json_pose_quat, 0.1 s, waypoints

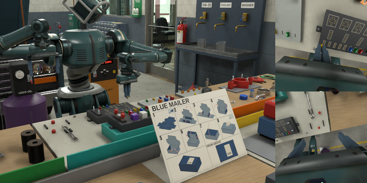R 336 -338 1125, 1 0 -100, -2 -100 0, 110. L 338 107 934, 0 1 -100, -2 -100 -1, 4. Base. Camera 1672 -718 1431, -79 53 -29, 56 83 0
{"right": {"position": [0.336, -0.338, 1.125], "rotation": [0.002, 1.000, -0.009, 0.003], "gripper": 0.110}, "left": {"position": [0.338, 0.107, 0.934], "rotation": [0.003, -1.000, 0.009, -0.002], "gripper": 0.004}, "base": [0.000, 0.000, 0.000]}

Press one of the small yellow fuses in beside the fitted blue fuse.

{"right": {"rotation": [0.001, 1.000, -0.009, 0.003]}, "left": {"position": [0.338, 0.056, 0.930], "rotation": [0.003, -1.000, 0.006, -0.004], "gripper": 0.000}}
